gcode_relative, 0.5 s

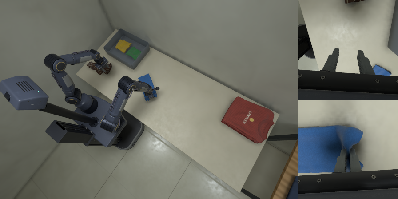R 475 -247 48, 7 -2 -100, -59 -81 -2, 7. L 423 211 241, 0 0 -100, 99 -17 0, 40. Base. Camera 180 -630 1341, 18 28 -94, 56 -82 -13

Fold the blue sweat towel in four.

T1 G91 G1 X20.9 Y28.3 Z20.7 A-4.0 B2.1 C0.0 S5.4
T2 G91 G1 X0.0 Y0.3 Z-0.1
